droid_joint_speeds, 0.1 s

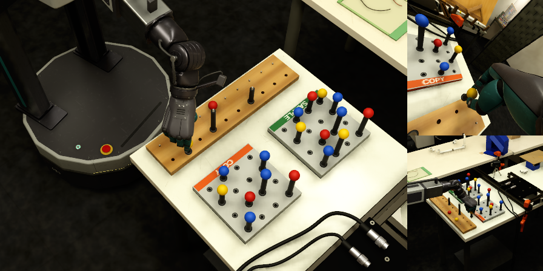R joints 16 82 94 -32 -60 60, 656 -250 107, 0 0 -100, 42 -91 0, 4, tips 15 29 122, 16 64 123, 7 32 70, -8 29 64, -17 31 56. Torso joints 628. Base. Camera 1087 -784 1239, -31 43 -85, 82 57 -1

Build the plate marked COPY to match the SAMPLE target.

[-0.30, 0.02, 0.156, -0.09, -0.18, 0.27, 1.00, 0.000, 0.000, 0.000, 0.000, 0.017, 0.005, 0.000, 0.000, 0.000, 0.000, 0.000, 0.000, 0.000, 0.000, 0.000, 0.000, 0.000, 0.000, 0.00]
